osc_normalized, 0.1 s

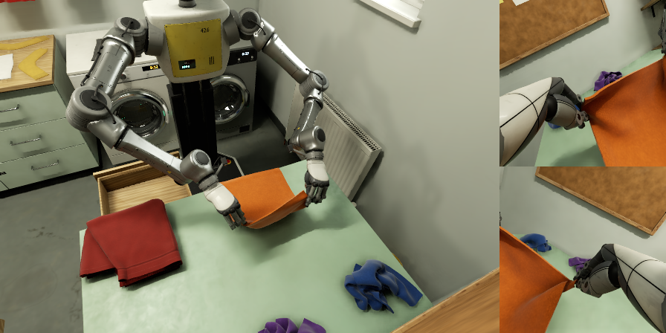R 782 -66 962, 37 24 -90, 90 16 41, 0, tips 19 51 133, 28 58 137, 6 47 131, -11 51 131. L 783 206 936, 36 -24 -90, -90 17 -41, 0, tips 19 -52 133, 28 -60 137, 5 -41 130, -11 -51 132. Base. Camera 1196 -242 1748, -59 29 -75, 39 92 5

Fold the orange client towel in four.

[-0.025, 0.001, -0.003, 0.000, 0.000, 0.000, 1.00, 0.000, 0.000, 0.000, 0.000, 0.000, 0.000, 0.000, 0.000, 0.000, 0.000, 0.000, 0.000, -0.026, -0.001, -0.001, 0.000, 0.000, 0.000, 1.00, 0.000, 0.000, 0.000, 0.000, 0.000, 0.000, 0.000, 0.000, 0.000, 0.000, 0.000, 0.000, 0.025, 0.002, -0.002]
